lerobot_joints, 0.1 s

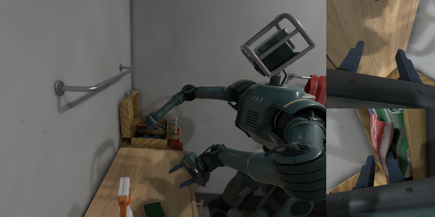R joints 86 30 -123 63 51 -98 48, 558 -449 87, 1 -90 -43, 12 43 -90, 22. L joints 97 57 -126 135 18 -50 -4, 432 152 101, 66 -30 -69, 63 -29 72, 58. Torso joints 391. Base. Camera 513 781 585, -2 -95 -30, -100 1 3
{"right_j1.pos": 86.4, "right_j2.pos": 30.5, "right_j3.pos": -122.8, "right_j4.pos": 63.3, "right_j5.pos": 51.4, "right_j6.pos": -98.4, "right_j7.pos": 48.5, "right_grip.pos": 20, "left_j1.pos": 97.4, "left_j2.pos": 56.7, "left_j3.pos": -126.5, "left_j4.pos": 134.9, "left_j5.pos": 18.3, "left_j6.pos": -50.0, "left_j7.pos": -4.2, "left_grip.pos": 53, "t1.pos": 391.4, "forward.pos": 0.0, "left.pos": 0.0, "turn_left.pos": 0.0}

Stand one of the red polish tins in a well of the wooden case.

{"right_j1.pos": 86.6, "right_j2.pos": 30.3, "right_j3.pos": -122.7, "right_j4.pos": 63.6, "right_j5.pos": 51.5, "right_j6.pos": -98.9, "right_j7.pos": 48.5, "right_grip.pos": 23, "left_j1.pos": 97.4, "left_j2.pos": 56.7, "left_j3.pos": -126.5, "left_j4.pos": 134.9, "left_j5.pos": 18.3, "left_j6.pos": -50.0, "left_j7.pos": -4.2, "left_grip.pos": 53, "t1.pos": 391.4, "forward.pos": -0.2, "left.pos": -0.1, "turn_left.pos": 0.0}
